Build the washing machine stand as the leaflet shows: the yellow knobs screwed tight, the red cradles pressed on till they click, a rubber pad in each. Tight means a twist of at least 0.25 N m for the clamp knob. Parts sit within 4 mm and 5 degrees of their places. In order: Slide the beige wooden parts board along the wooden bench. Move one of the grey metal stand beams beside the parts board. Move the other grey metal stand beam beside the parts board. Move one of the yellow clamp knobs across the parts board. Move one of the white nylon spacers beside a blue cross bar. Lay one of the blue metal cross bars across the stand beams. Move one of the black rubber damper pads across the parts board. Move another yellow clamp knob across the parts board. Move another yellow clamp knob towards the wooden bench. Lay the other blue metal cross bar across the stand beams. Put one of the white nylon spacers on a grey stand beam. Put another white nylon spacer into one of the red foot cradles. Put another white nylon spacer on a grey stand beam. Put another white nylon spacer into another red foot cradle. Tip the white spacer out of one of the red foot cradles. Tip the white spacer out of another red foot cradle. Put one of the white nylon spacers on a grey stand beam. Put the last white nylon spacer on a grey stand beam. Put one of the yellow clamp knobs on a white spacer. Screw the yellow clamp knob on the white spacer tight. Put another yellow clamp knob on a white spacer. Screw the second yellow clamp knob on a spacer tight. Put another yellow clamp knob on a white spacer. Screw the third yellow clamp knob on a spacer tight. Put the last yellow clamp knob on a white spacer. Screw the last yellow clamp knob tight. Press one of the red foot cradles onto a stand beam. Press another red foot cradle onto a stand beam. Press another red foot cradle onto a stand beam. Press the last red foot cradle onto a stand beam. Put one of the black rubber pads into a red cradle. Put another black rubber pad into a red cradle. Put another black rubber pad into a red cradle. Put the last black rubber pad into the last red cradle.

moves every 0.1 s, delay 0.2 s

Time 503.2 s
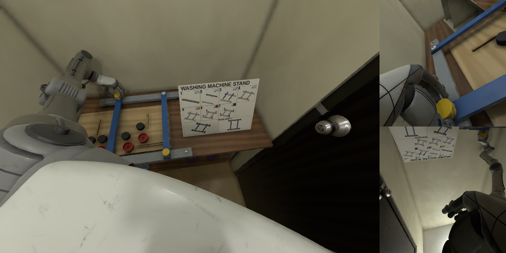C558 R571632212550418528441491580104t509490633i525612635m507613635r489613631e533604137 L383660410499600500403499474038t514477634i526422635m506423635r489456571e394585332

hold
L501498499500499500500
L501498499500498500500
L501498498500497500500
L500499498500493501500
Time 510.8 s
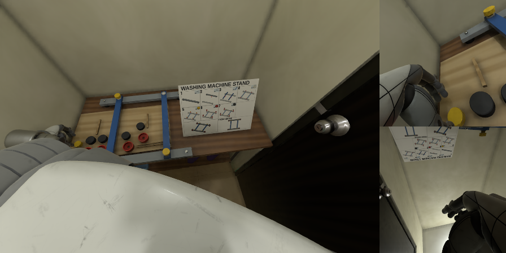C558 R571632213549418528441491580104t509490633i525612635m507613635r489613631e533604138 L344661330499600500546501411045t514480634i526419636m507418635r489456571e379606223

hold
hold
hold
L502499501
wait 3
L502509502500499500500
L502519502
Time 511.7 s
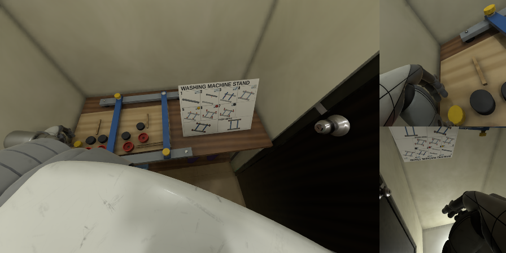C558 R571632213549418528441491580104t509490633i525612635m507613635r489613631e533604138 L344661329499600500546501411045t514480634i526419636m507418635r489456571e379606222

L502523502
L501521501
L501516500
L501510500
L501505500
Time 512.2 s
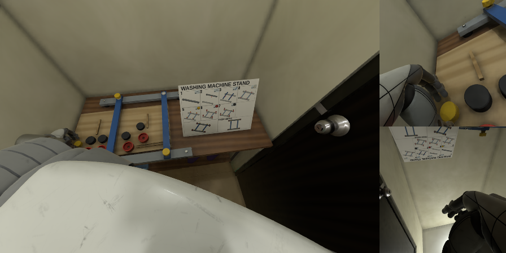C558 R571632213549418528441491580104t509490633i525612635m507613635r489613631e533604138 L344670330499600500547500412045t514480634i526419636m507418635r489456571e382610224

hold
hold
hold
Lt501496500i500504500m500503500
Lt501493500i500507500m500507500
Lt502490500i500510500m500510500
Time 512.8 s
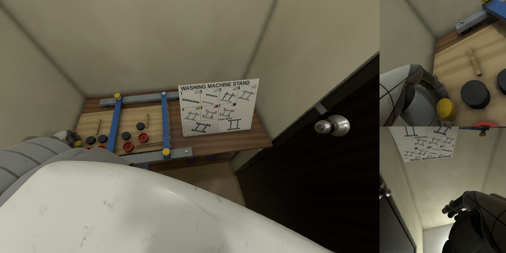C558 R571632213549418528441491580104t509490633i525612635m507613635r489613631e533604138 L344673330499600500547501412045t514480634i526419636m507418635r489456571e383612225

Lt501491500i500506500m500507500
Lt500501500i500501500m500501500
Lt501485496i499508498m500507497r500500499
Lt503469489i498516495m499514494r500500497
Lt505458482i497522492m499520491
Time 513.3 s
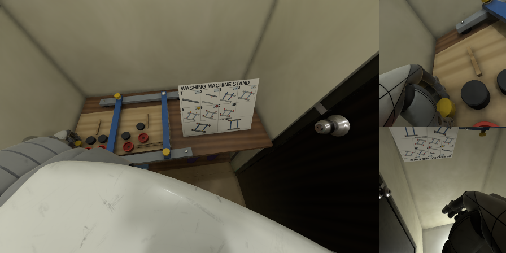C558 R571632213549418528441491580104t509490633i525612635m507613635r489613631e533604138 L344673330499600500547501412032t514474635i526426636m507425636r489456571e383612225

L501495500t504460483r500500497
L501489500t505460482i497522492m499521491r500500497
L504479503t504460482r500500497
L510471509t504461484i497521493m499521492r500500497
L522472519500502500500t504464485i497520493m500520492r500499497
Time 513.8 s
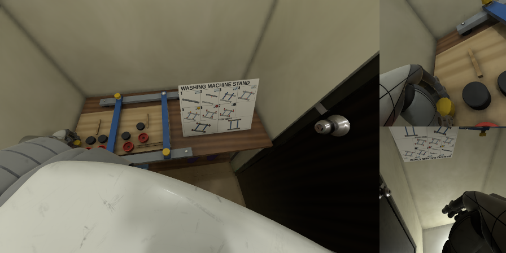C558 R571632213549418528441491580104t509490633i525612635m507613635r489613631e533604138 L344670330499600500547501412027t515470634i526428635m506426635r489456566e383611224

L536481532499504500500t503465486i497519494m500519493r500499497
L546489540499505500500t503467487i497518494m500517493r500499497
L550492543500505500500t503469489i497517495r500499498
L550493543500506499500t502470489i497516495m499516494
L549492543500506499500t502471489r500498499
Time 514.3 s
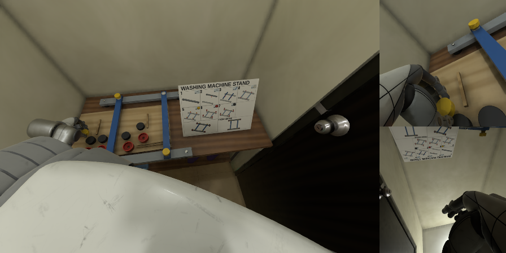C558 R571632213549418528441491580104t509490633i525612635m507613635r489613631e533604138 L360660343499600500542500409028t515471634i526428635m507426635r489455562e381612231

L549492542500505500500t502472490m500515494
L550493542500505500500t502471490
L550493543500506500500t502470489m500516494
L549492543500506500500t502470489
L549492543500505499500t502470489
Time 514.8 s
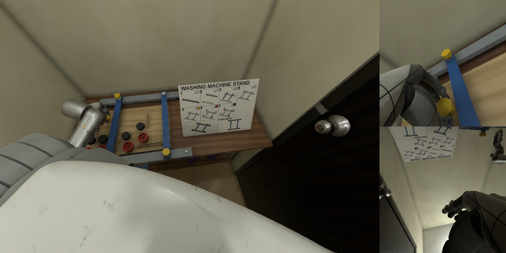C558 R571632213549418528441491580104t509490633i525612635m507613635r489613631e533604137 L385657365499600500533500406028t515471634i526428635m507427635r489453560e384621252

L549493542500505499500t502470489
L550492542501505500500t502470489
L549492542501505500500t502470489
L550492542500506500500t502470489
L549493541500506500500t502470489
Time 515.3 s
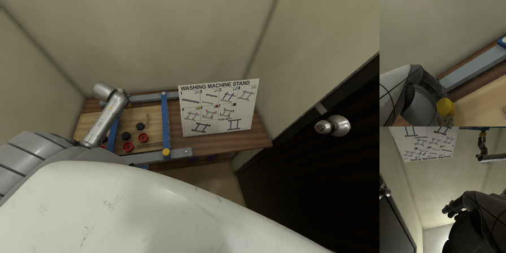C558 R571632213550418528441491580104t509490633i525612635m507613635r489613631e533604137 L410653387499600500525500403028t515471634i526428635m507427635r489453560e392625278

L549492541501505500500t502470489e525496547
L549492541501505499500t502470489
L547492539501505499500t502470489
L544493536501505500500t502470489
L536494530501504500500t502470489
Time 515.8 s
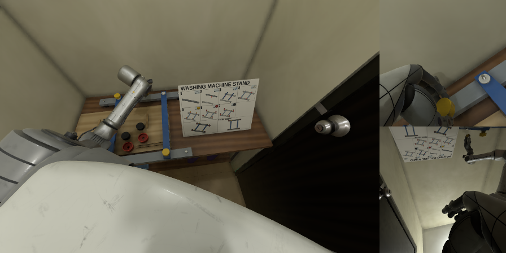C558 R571632213550418528441491580104t509490633i525612635m507613635r489613631e533604137 L435650408500600499515500401028t515471634i526428635m507427635r489453560e405624303

L526495521501503500500t502470489
L516497511t502470489
L507498504t502470489
Lt502470489
Lt502470489
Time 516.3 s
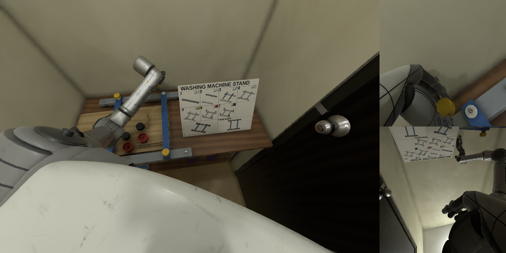C558 R571632212550418528441491580104t509490633i525612635m507613635r489613631e533604137 L449648420499600500510500401028t515471634i526428635m507427635r489453560e417621317

Lt502470489
Lt502470489
Lt502470489
L500498497t501470489
Lt501470489
Lt501470489
Lt501470489
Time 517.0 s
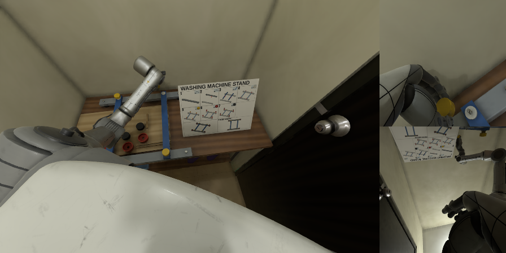C558 R571632212550418528441491580104t509490633i525612635m507613635r489613631e533604137 L449648420499600500510500401028t515471634i526428635m507427635r489453560e417621317

L500499499t501470489
L501499499t501470489
L508503498t501470489
L516508498501501501500t501470489
L519512498501501502500t501470489
L518512499501500502500t501470489
L512512499501500501500t501470489
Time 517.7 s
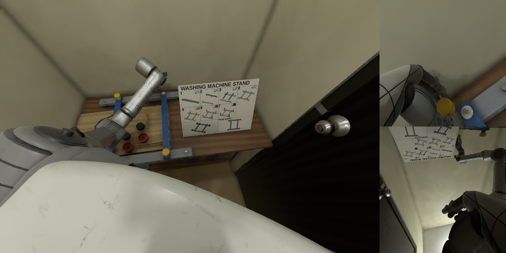C558 R571632212550418528441491580104t509490633i525612635m507613635r489613631e533604137 L452650420499600501510501400028t515471634i526428635m507427635r489453560e419622317

L505510499t501470489
L501509498t501470489
L500508498t501470489
L500507499t501470489
L500507499t501470489
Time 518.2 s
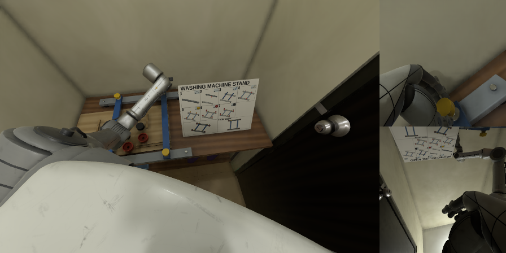C558 R571632212550418528441491580104t509490633i525612635m507613635r489613631e533604137 L457656420497600502509502400028t515471634i526428635m507427635r489453560e422624316

L500504499t501470489
L500501498t501470489
L500500498t501470489
Lt501470489
L500500498500502500500t501470489m499517493
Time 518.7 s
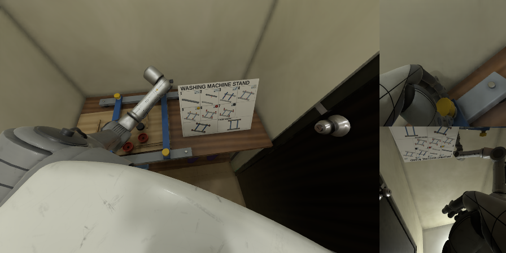C558 R571632212550418528441491580104t509490633i525612635m507613635r489613631e533604137 L457659420497600502509502400028t515471634i526427635m507426635r489453560e423625315

L500500498500518500500t501470489
L499500498500536500500t501470489
L499500498500546500500t501469489i498517495
L498500498500549500500t501469488
L498500498499550499500t501469488
L499500498499550499500t501469489
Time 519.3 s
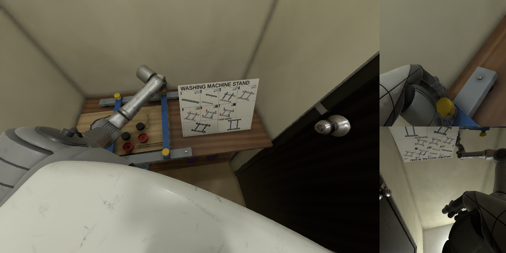C558 R571632213549418528441491580104t509490633i525612635m507613635r489613631e533604137 L457659420498600503468502405028t515471634i526428635m507427635r489453560e412619317

L499500499499549499500t501469488
L499499499499547499500t501468488
L500499499500532499500t500469488
Lt500469488
Lt500469488
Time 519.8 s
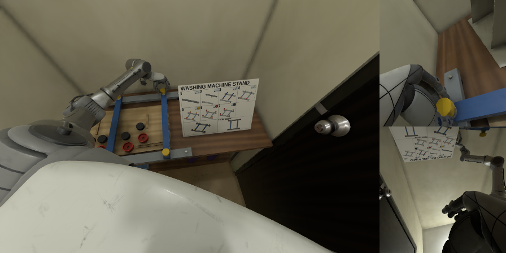C558 R571632213549418528441491580104t509490633i525612635m507613635r489613631e533604137 L456659420500600503407501462028t515471634i526428635m507426635r489453560e404600330

Lt500469489
L500499498t500475492i498514496m500514495
L500499498499500500500t500490498i499505499m500505499
L499499499498499499500t500501500i500499500m499500500
L499499499498498498500m500499500
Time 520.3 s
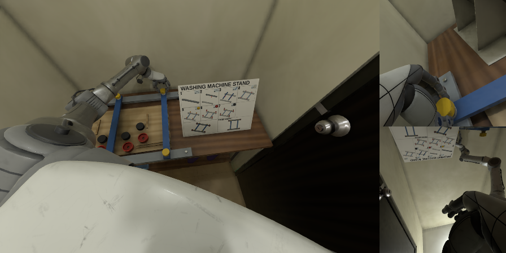C558 R571632212550418528441491580104t509490633i525612635m507613635r489613631e533604137 L456659420501600503404502473028t515471634i526428635m507426635r489453560e405599332

L499499499499495499500
L500500499499478500500t500501500i500500499m500500499e490512484
L500500499499459501500t500502500i500498500m500498500
L501499498499446501500t499504500i499496500m500497500
L502498498500443501500m500497500e509538470
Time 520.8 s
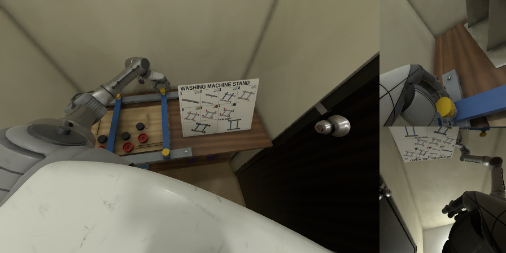C558 R571632212550418528441491580104t509490633i525612635m507613635r489613631e533604137 L456659420502600500412502453033t515473634i527425635m507424635r489453560e404600330

L503498500501442502500t500502500
L503498500501442502500m500500499r500501501
L503498500501459502500i500501500m500502500r500502505
L502499500501482502500r500503507
Lr500503507
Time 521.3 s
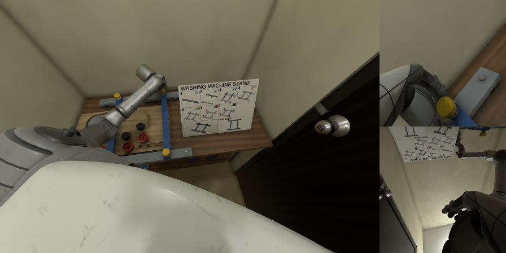C558 R571632212550418528441491580104t509490633i525612635m507613635r489613631e533604137 L456659420501600499491499400039t514476634i526421635m507421635r489454561e411618318

L500499499r500501505
Li500501500m500501500r500500504
Lt500497501i500504500m500504500
L501499499500502500500t501496501i500505500m500505500
Li500505500m500505500
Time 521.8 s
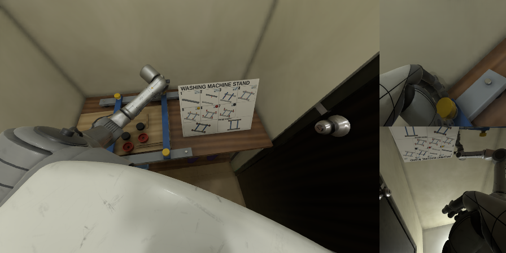C558 R571632212550418528441491580104t509490633i525612635m507613635r489613631e533604137 L456659420500600500498500400038t514476634i526423635m507423635r489456570e415620317

L500499498500504500500t500499500i500501500m500501500
L500499498500521500500t501486496i499506498m500506497r500500499
L501499498500542500500t503470490i498514496m500513495r500500497
L500498499500555499500t505460483i498520493m499520491
L499498499499558499500t504460483i498520493m499520491r500500497e474456526
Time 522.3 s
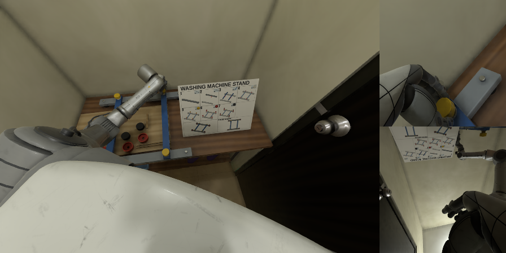C558 R571632212550418528441491580104t509490633i525612635m507613635r489613631e533604137 L456659420499600500477499403030t515472634i526426635m507426635r489456571e412619318

L499499500499558499500t504460483i497521493m499521491r500500497
L500498500499557499500t504462484i497520494r500500497
L501497500500540498500t504464485i497518494m500519492r500500497
L501497500500518498500t503467487i497517495m501518493r500499497
Lt503469488i497515495m500516494r500499497
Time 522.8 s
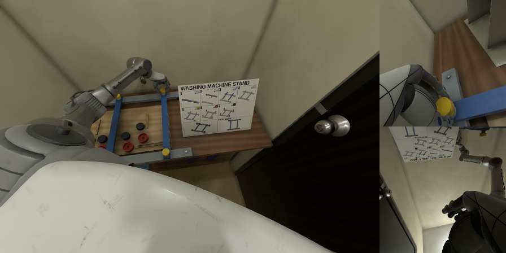C558 R571632212550418528441491580104t509490633i525612635m507613635r489613631e533604137 L456660420499600500406499466027t515471634i526428635m505427635r489456565e404599331

L501497499500501500500t502471490i498514496m500515495r500499497
Lt502472491i498514496
Lt501477493i498512497m500513496r500499499
L501498499500499500500t500490498i499505499m500505499
L501498499500498500500t500499500i500499500m499500500r500500501
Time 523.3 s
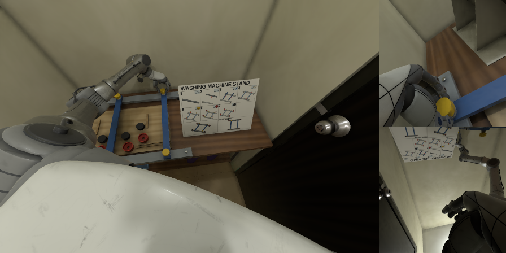C558 R571632212550418528441491580104t509490633i525612635m507613635r489613631e533604137 L456659420500600500403500474028t515471634i526428635m507427635r489455561e407597334

L500498499500498500500t500500499m500499500r500501501
L500498499500496500500i500499500
L500499499500479500500t500500499i500499500m500499500
L500500499500458501500t500501500i500498500m500498499e482520473
L500499497501446500500t500502500i499496499m499496499
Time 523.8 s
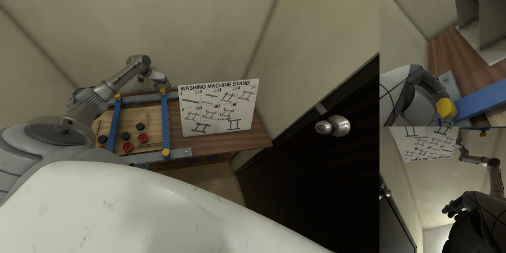C558 R571632212550418528441491580104t509490633i525612635m507613635r489613631e533604137 L456659420500600499405499468033t515474634i526426635m507425636r489455562e406597334

L502498497502442500500
L502498498502441500500t500503500i500498500m500499500r500500502e524543475
L502500499501443500500i500501500m501501500r500501505
L502500499501460501500t500501501i500501501r500501506
L501500499501482502500r500501506
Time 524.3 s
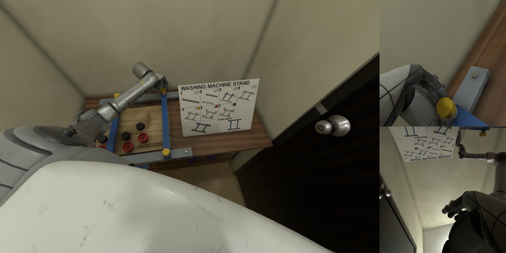C558 R571632213550418528441491580104t509490633i525612635m507613635r489613631e533604137 L456659420501600499473499404039t514476634i526421635m506421635r489455563e405612321

Lt500499500r500500504
Lm500500501
Lt500498500i500502500r500500502
L501499499t501496500i500505500m500504500r500500501
L501499499500501500500t501496500i500506500m500505500
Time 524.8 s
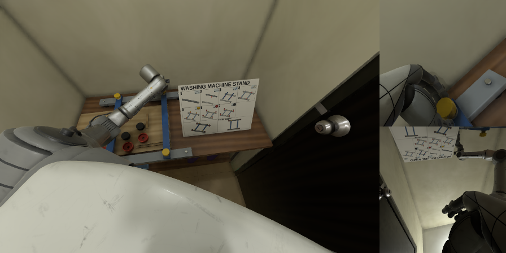C558 R571632212550418528441491580104t509490633i525612635m507613635r489613631e533604137 L456659420500600500498500400038t514476634i525422636m507422635r489456570e413619318

L501499499500502500500t501495500i500506500m500505500
L500499499500504500500t500501500i500501500m500505500
L501499499500521500500t501487497i499507498m500505498r500500499
L501500498500542500500t503472491i498515495m499512495r500500497
L500499498500555500500t504462485i498520493m499516492
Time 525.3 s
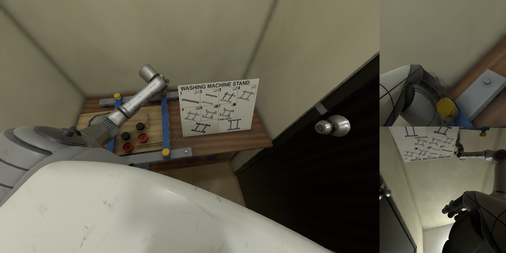C558 R571632212550418528441491580104t509490633i525612635m507613635r489613631e533604137 L456659420500600499492499400031t514474634i526426636m507427636r489456571e412618318

L500499498499558499500t504464486r500500497
L500499499499558499500t504464486i497521493m500516493r500500497e494460531
L500498499499556499500t503466487i497520494m500515494r500500497
L501498498500540498500t503468488i497519494m500514495r500500497
L501498498500519498500t502471490i498518495m500513496r500499497
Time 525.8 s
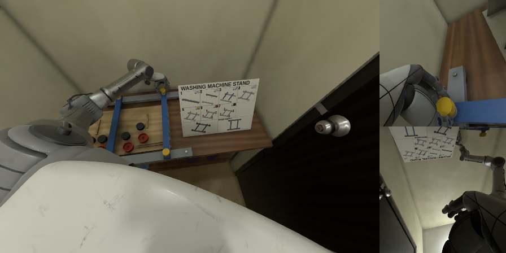C558 R571632212549418528441491580104t509490633i525612635m507613635r489613631e533604137 L456659420498600500414498449027t515471634i526427635m506428634r489456567e401600328

Lt502473491i498516495m500511496r500499497
L501498498499501500500t502476492i498514496m500510496r500499497
L501498498t501478493i497513496m500510496
Lt501480495m500509497r500499498
Lt501482495i498511497m500508497
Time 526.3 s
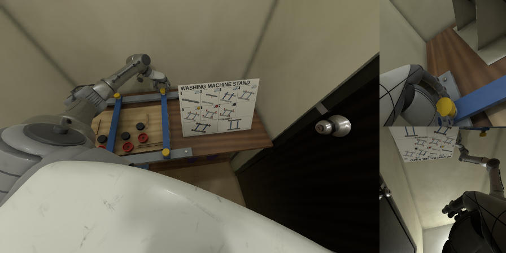C558 R571632212549418528441491580104t509490633i525612635m507613635r489613631e533603136 L457659420500600500404500474028t515471634i526427636m506428635r489455562e406595334

L500498498500499500500t500491498i500505499m500503499r500499500
L500498498500498500500t500499500i501500500m500499500r500501501
L500498498500498500500t500500499i500499500r500501501
L501498498500497500500i500499500
L500499498500482501500t500500499m500499500
L500499498500462501500t500501500i500498500m500498500
